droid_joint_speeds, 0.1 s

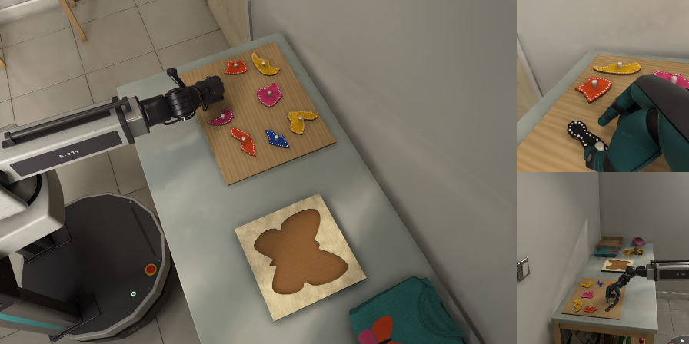R joints 7 85 26 43 -49 -5, 678 68 43, 8 64 -76, 99 -12 1, 14, tips 15 25 122, 15 71 123, 6 36 87, -9 31 78, -18 32 70. Torso joints 526. Camera 423 -742 1037, 21 41 -89, 86 -52 -3

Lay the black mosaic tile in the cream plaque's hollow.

[0.01, 0.00, -0.008, 0.01, -0.01, -0.01, 0.85, 0.000, 0.000, 0.000, 0.000, 0.000, 0.000, 0.000, 0.000, 0.000, 0.000, 0.000, 0.000, 0.000, 0.000, 0.000, 0.000]
